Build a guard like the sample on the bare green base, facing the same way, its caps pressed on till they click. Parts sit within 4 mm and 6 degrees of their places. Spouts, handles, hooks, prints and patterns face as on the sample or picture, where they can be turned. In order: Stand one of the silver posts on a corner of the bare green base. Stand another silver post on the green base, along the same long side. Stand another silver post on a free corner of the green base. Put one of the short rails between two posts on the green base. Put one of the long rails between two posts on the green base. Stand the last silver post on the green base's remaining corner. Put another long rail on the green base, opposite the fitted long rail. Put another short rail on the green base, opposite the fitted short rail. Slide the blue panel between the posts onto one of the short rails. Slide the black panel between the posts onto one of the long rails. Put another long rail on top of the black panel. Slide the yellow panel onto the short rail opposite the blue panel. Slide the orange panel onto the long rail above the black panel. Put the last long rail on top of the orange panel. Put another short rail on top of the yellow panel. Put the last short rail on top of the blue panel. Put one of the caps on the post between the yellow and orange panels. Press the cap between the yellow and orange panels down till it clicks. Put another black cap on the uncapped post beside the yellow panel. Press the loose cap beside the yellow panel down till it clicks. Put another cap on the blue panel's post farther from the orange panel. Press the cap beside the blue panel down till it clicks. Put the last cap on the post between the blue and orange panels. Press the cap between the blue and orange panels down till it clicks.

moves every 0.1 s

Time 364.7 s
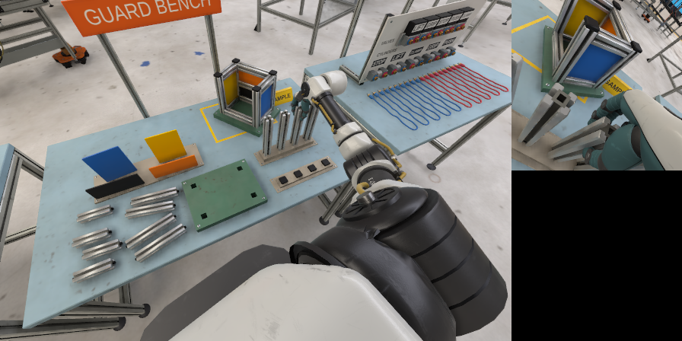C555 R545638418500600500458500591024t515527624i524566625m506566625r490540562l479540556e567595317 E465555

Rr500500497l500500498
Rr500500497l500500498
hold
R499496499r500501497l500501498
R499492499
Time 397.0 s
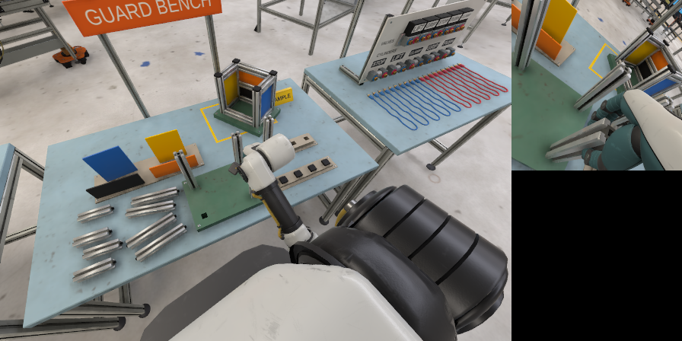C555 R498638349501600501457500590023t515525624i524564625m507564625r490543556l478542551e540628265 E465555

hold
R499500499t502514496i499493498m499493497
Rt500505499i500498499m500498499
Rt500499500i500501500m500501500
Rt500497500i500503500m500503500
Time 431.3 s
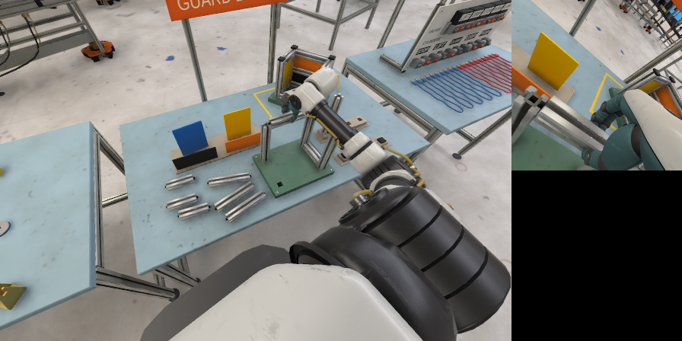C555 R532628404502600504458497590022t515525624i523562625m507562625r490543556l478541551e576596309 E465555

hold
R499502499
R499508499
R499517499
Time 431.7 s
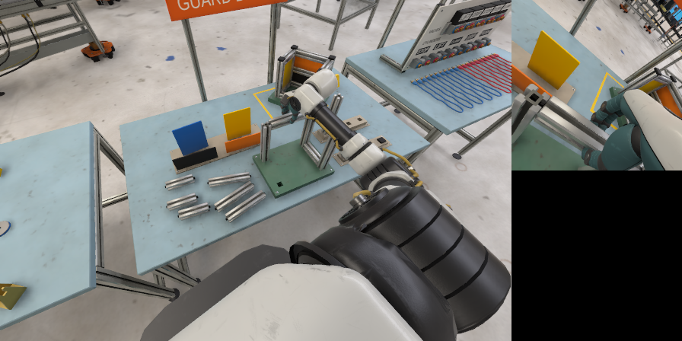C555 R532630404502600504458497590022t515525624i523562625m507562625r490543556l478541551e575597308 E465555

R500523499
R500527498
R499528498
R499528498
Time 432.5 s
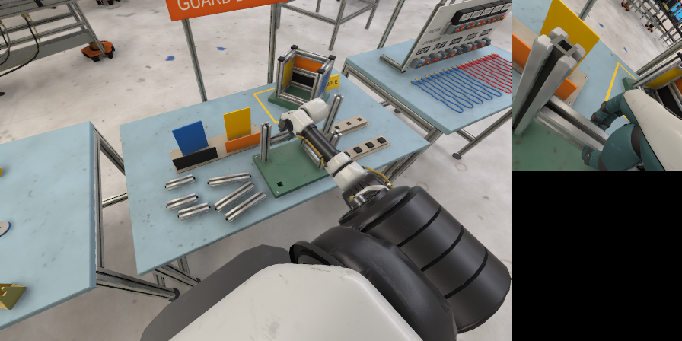C555 R532654404502600504457497590022t515525624i523562625m507562625r490543556l478541551e566607304 E465555

R500528498
R500528498
R499527499t501520494m499491496
R499523499
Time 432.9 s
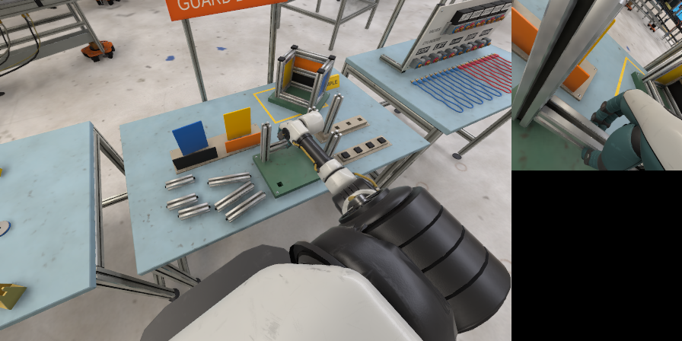C555 R532666404501600503457498590022t515525624i523562625m507562625r490543556l478541551e561610303 E465555

R499519499
R500513499
R499509498
R500506498
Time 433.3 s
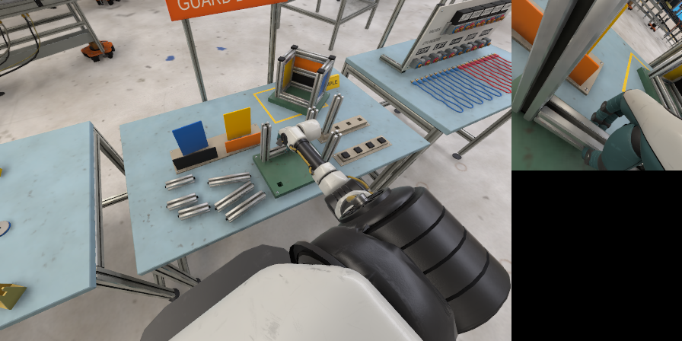C555 R532673404501600503457498590022t515526624i523562625m506562625r490543556l478541551e557611303 E465555

R500505498
hold
R499499499
hold
hold
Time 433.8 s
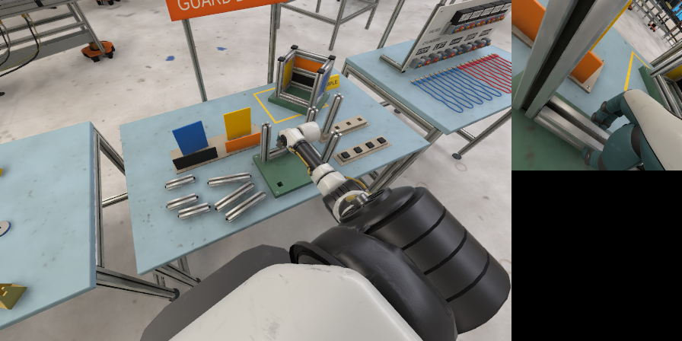C555 R532675404501600504457497590022t515525624i523562625m506562625r490543556l478541551e556612303 E465555

R499499499t501514497i499493498m499493498
Rt500505499i500497499m500498499
Rt500499500i500501500m500501500
Rt500497500i500503500m500504500
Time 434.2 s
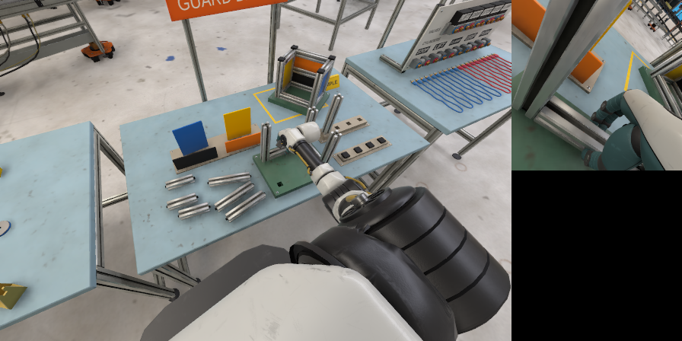C555 R532675404501600504457497590025t515523624i524564626m506563626r490543556l478541551e556612304 E465555

R500498499t500496500i500505500m500505500
Rt500487500i500517500m500517500r500498504l500500503
Rt500490500i500514500m500514500l500499503
Rt500496500i500509500m500509500r500498507l501498506
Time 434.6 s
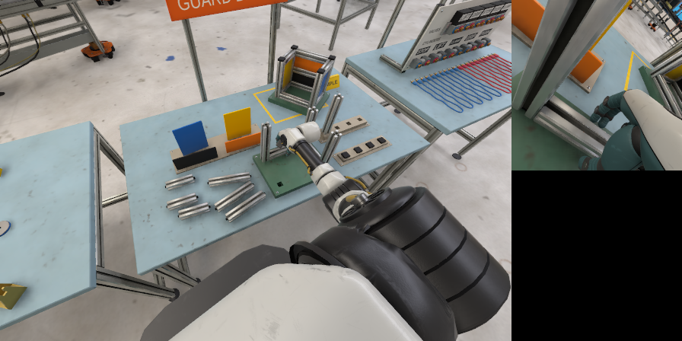C555 R532675404501600503457497590050t515513624i523578626m506578626r490541559l478541554e556612303 E465555

Rr500500504l501499503
Rr500500504l500500503
Rl500500502
Ri500499500r499500502
Rr500500502
Rl500500501
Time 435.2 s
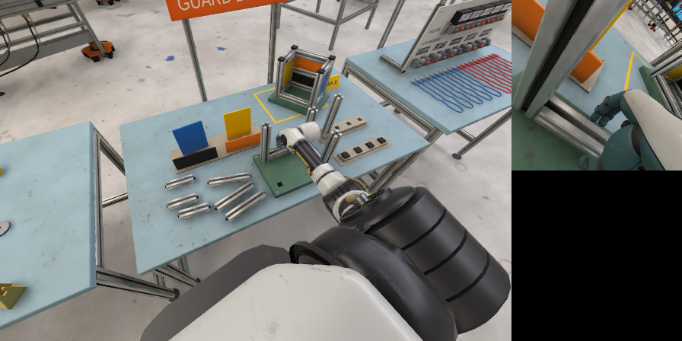C555 R532675404501600503457497590049t515515624i523578626m506579626r490541566l478540559e556612303 E465555

Rr500499501
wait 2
R499494498
R499488498
R500479499
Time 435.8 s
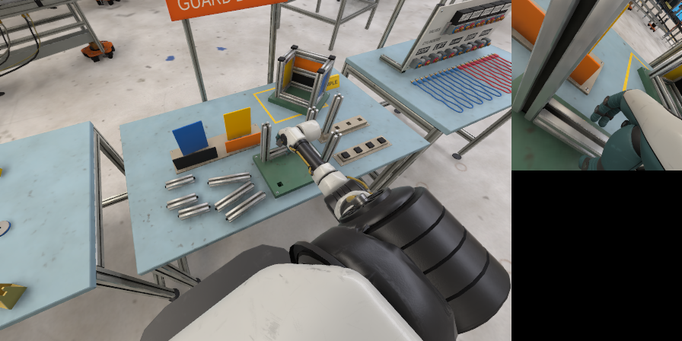C555 R532673404501600504457497590049t515515624i523578626m506579626r490540566l478540559e557611303 E465555

R500472499
R500462499
R499455499
R500449499
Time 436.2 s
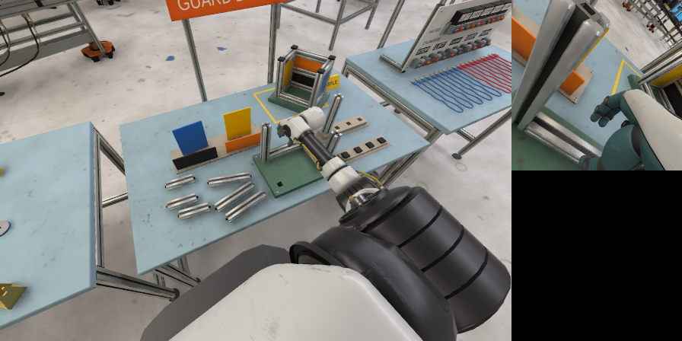C555 R532657404502600504457497590049t515515624i523578626m506579626r490540566l478540559e564608303 E465555

R500447499
R500445499
R499444499
R499446499
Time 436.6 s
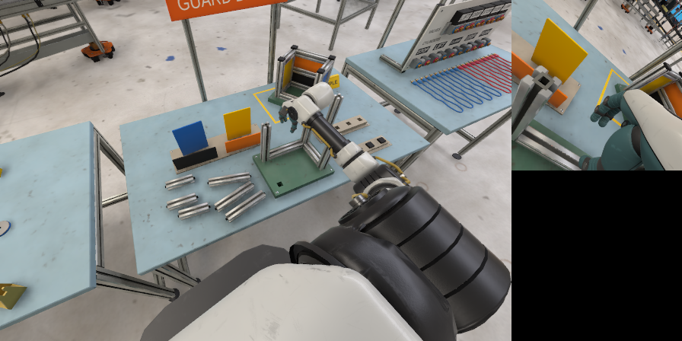C555 R532636404502600504457497590049t515515624i523578626m506579626r490540566l478540559e573601306 E465555

R499447499
R499453499
R499461499
R499473499
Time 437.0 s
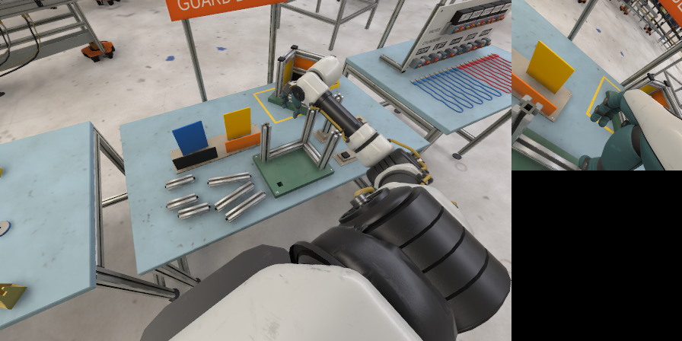C555 R532619404502600504457497590049t515515624i523578626m506579626r490540566l478540559e578592311 E465555

R500483499
R499491500
hold
hold
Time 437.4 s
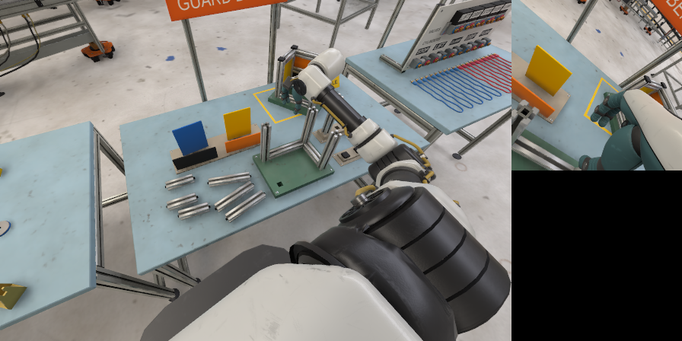C555 R532616404501600504457497590049t515515624i523578626m506579626r490540566l478540559e579590312 E465555

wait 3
R499499499
hold
R499499499
hold
hold
B500498500
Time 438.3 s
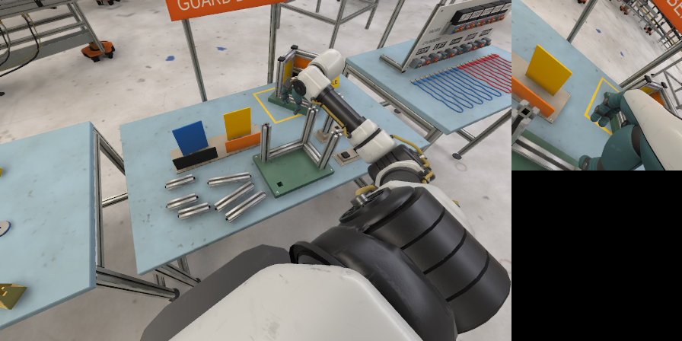C555 R532616404501600504457497590049t515515624i523578626m506579626r490540566l478540559e579590312 E465555

B499491500
B497482500
B495473499
B494466499
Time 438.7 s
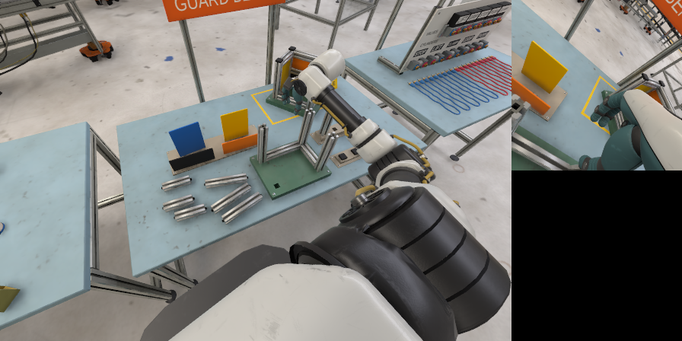C555 R533616405502600504457498590049t515515624i524578626m506579626r490540566l478540559e581590313 E465555

B494462499
B494461499
B494463499
B495468499
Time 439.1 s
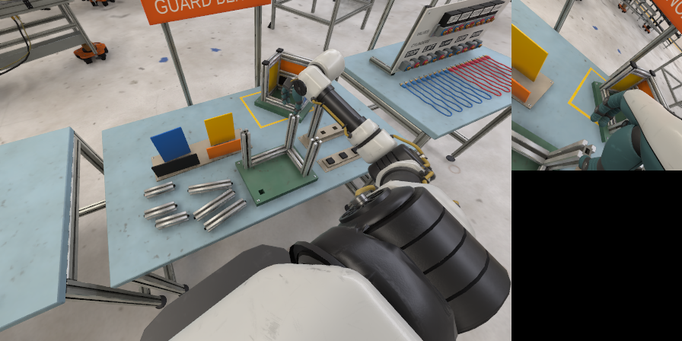C555 R532616404501600503457497590049t515515624i523578626m506579626r490540566l478540559e578590312 E465555

B496476499
B497484500
hold
hold
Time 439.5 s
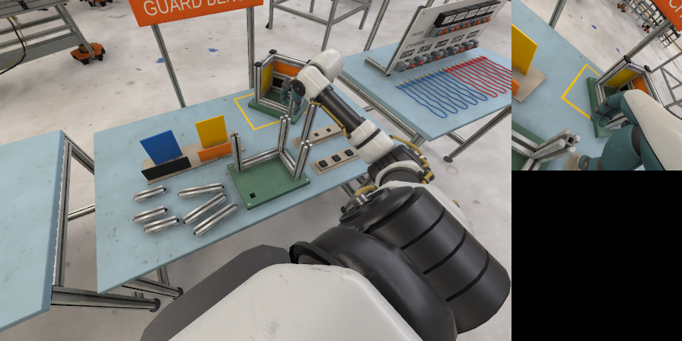C555 R531616403501600504457497590049t515515624i523578626m506579626r490540566l478540559e577590311 E465555

hold
hold
hold
hold
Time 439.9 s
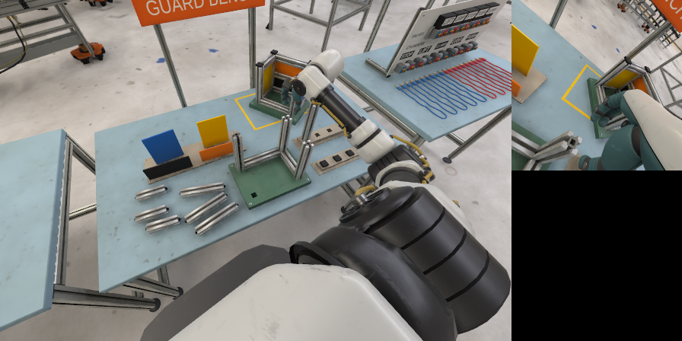C555 R532616404502600504457497590049t515515624i523578626m506579626r490540566l478540559e579590312 E465555

hold
hold
hold
hold
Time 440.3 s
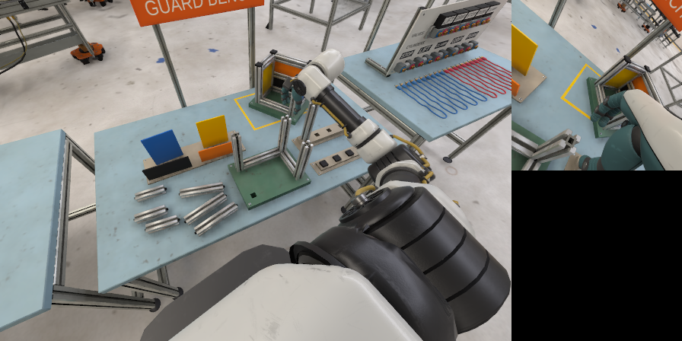C555 R532616404501600504457497590049t515515624i523578626m506579626r490540566l478540559e578590312 E465555

R500498499
R504499502
R510500507
R518502514
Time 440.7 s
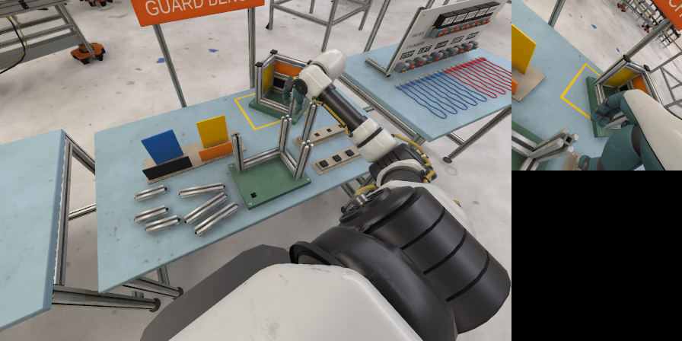C555 R534616405502600503457498590049t515515624i524578626m506579626r490540566l478540559e579589312 E465555

R527503520499501501500
R537505526498501501500
R543505531
R541506530499501500500
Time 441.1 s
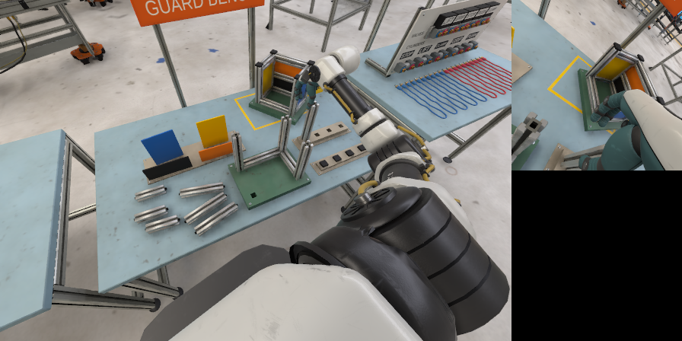C555 R548619416500600501457499590049t515515624i524578626m506579626r490540566l478540559e577586317 E465555

R533504524
R522502516
R514501509500500500500
hold
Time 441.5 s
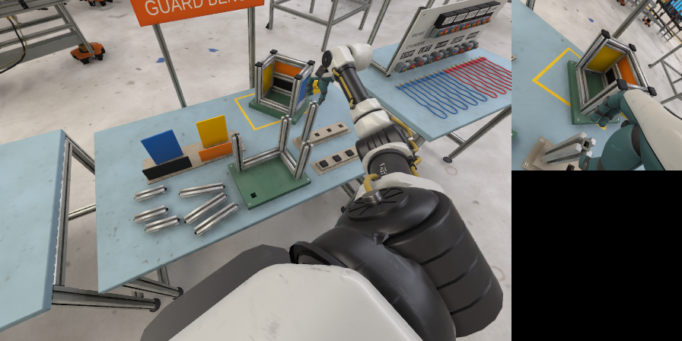C555 R559621423500600500458500591049t515515624i524578626m506579626r490540566l478540559e570583322 E465555

hold
R500498498
R500498498
hold
hold
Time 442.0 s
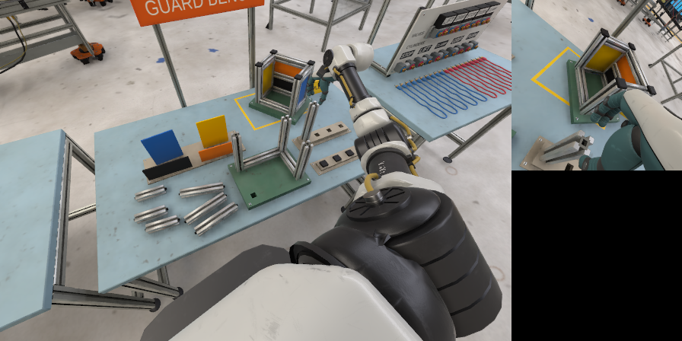C555 R559621424500600500458500591049t515515624i524578626m506579626r490540566l478540559e570583323 E465555

hold
R500497498
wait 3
R499503497
R499509497
R499519497500501500500
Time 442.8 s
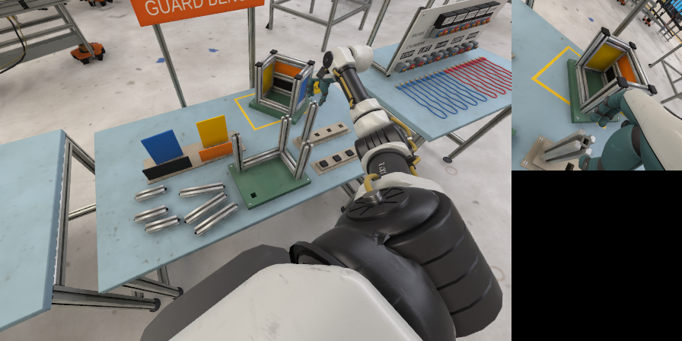C555 R559623423500600500458500591049t515515624i524578626m506579626r490540566l478540559e570584322 E465555

R499525498
R499528498
R499525498
R499519498
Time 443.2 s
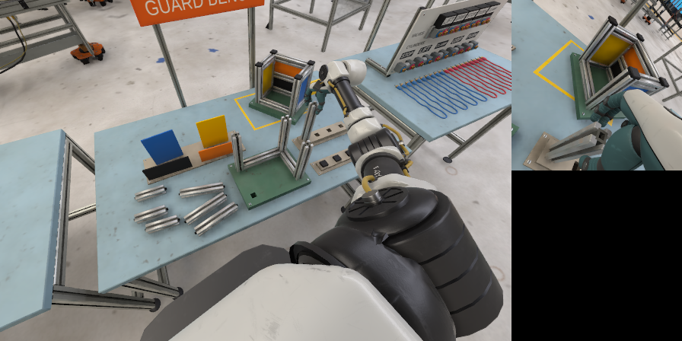C555 R559634423500600500459500591049t515515624i524578626m506579626r490540566l478540559e567587322 E465555

R500512498
R500505498
hold
R499498498
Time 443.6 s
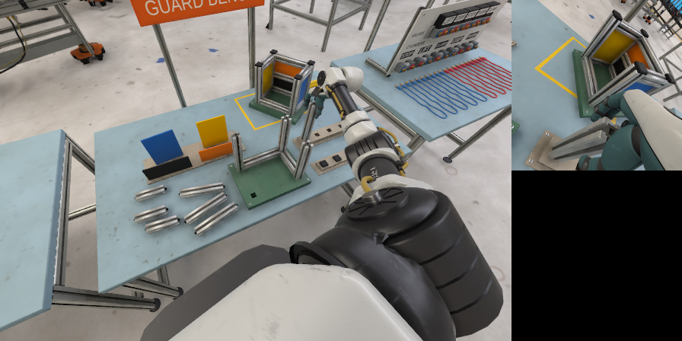C555 R559638423500600500459500591049t515515624i524578626m506579626r490540566l478540559e566588322 E465555

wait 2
Rt500505500i500494500m500494500
hold
Rt500505500i500494500m500494500
Rt500505500i500494500m500494500
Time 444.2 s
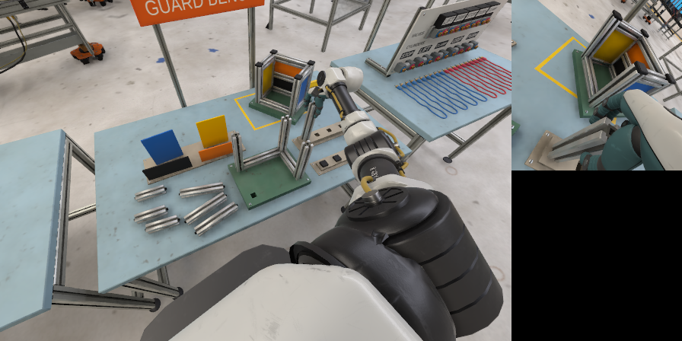C555 R559638423500600500459500591038t515519625i523572626m506573626r490540566l478540559e566588322 E465555

Rt500504500i500494500m500494500
Rt500504500i500494500m500494500
Rt500505500i500494500m500494500
Rt500505500i500496500m500494500
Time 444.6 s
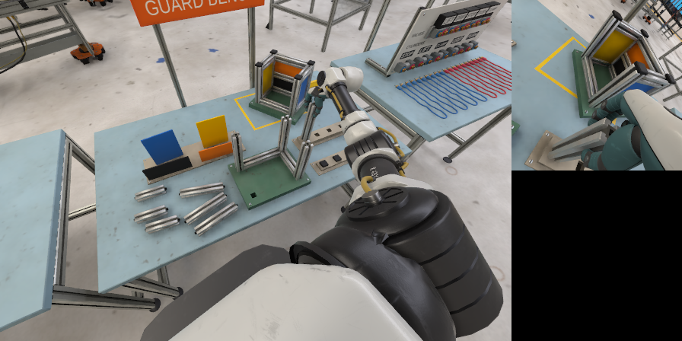C555 R559638423500600500459500591028t515523625i524566626m506566626r490540566l478540559e566588322 E465555

Rt500504499i500497499m500498499
Rt502512497i499494498m500496497r500500498l501500499
Rt502518495i499491497m499493496r500500497l501500497
Rt502519495r500500497
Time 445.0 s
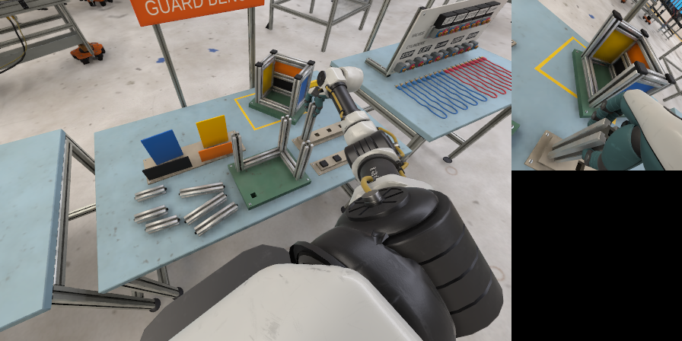C555 R559638423500600500459500591024t515525624i524565626m506565625r490540564l479540558e566588322 E465555

Rt502519495i499489497m499491497r500500497l501500498
Rm500491497r500500497l501501498
Ri498489497l500501498
Rr500500497l500500498
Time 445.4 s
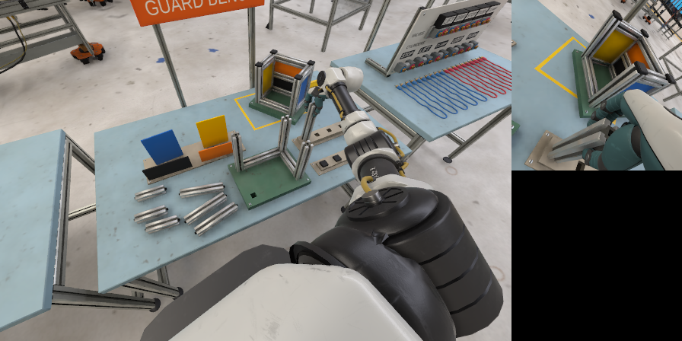C555 R559638423500600500459500591024t515525624i524564626m506564625r490540561l479541554e566588322 E465555

Rt502516496i498491498m500493498l500500498
Rt502513497i499492498m500495498r500501497l500501498
R500495498l500501498
R500490498r500501498l500501498
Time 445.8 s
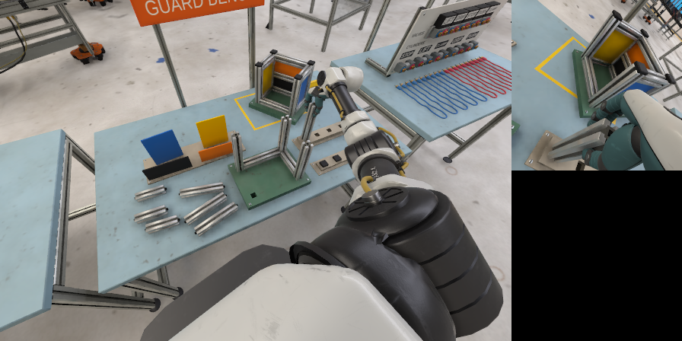C555 R559638423500600500459500591024t515525624i524564626m507564625r490541558l478541552e566588322 E465555

R499481498t502515497m499494498r500501499
R498471498t502517496i499491497m499493498
R493466497t502518495i498490497m499492497r499501499
R484468496t503519495i498489497r499501499
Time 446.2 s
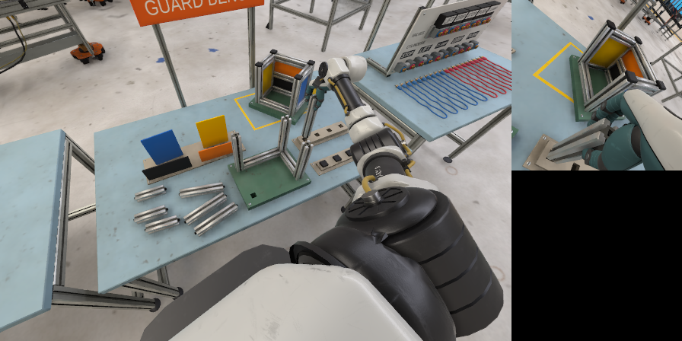C555 R558628423500600500459500591024t515526624i523564626m506564625r490542556l478542551e568586321 E465555

R470476496r500502499
R457486496
R448493495
R443495495
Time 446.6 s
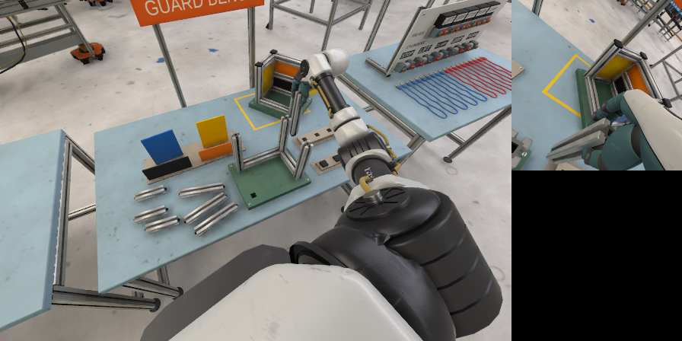C555 R540624422500600500459500591023t515526625i523565626m506564625r490543556l478542551e562590322 E465555

R444495491
R445495484
R450495473
R457495463
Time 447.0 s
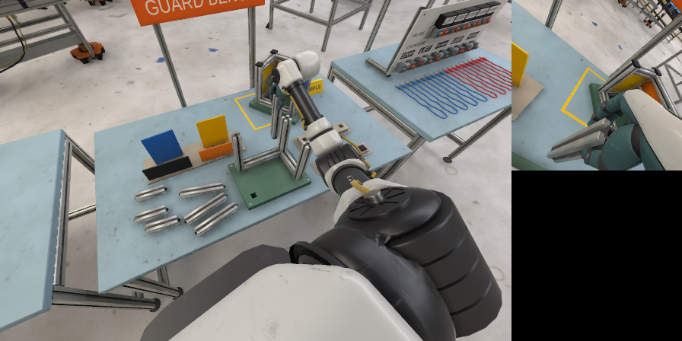C555 R519623415500600500459500591023t516526625i523565626m506564625r490543556l478542551e551598320 E465555

R467494455t501519495i499489496m500492497
R476495449
R482495444
R485496443499499500500
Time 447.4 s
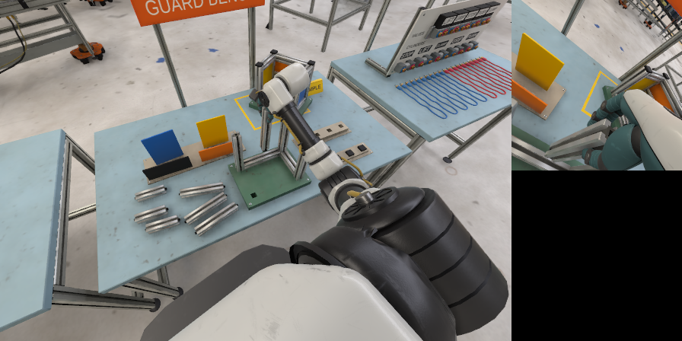C555 R509622395500600501459499591023t515526625i524564626m506564625r490543556l478542551e554607310 E465555

R486496444
R486496443
R486496443
R485496443
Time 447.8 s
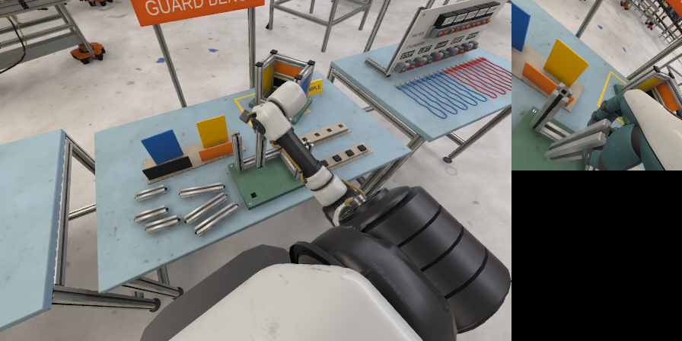C555 R504621373500600501459499591023t515526625i524564626m506564625r490543556l478542551e556615298 E465555

R485496444
R486496445500499499500
R488498452
R490501462
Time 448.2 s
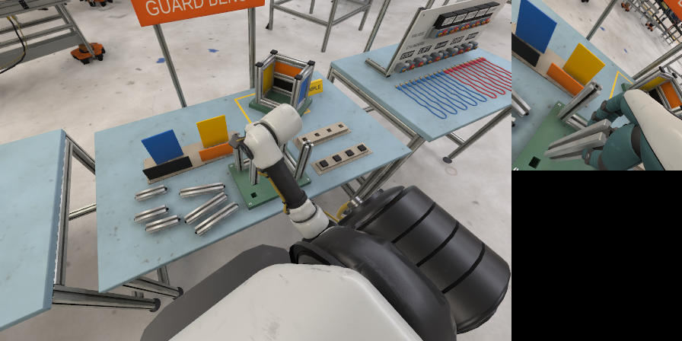C555 R499621353500600502458499591023t515526625i524564626m506564625r490543556l478542551e543625282 E465555

R492508473
R495518486
R498522495
R500518499
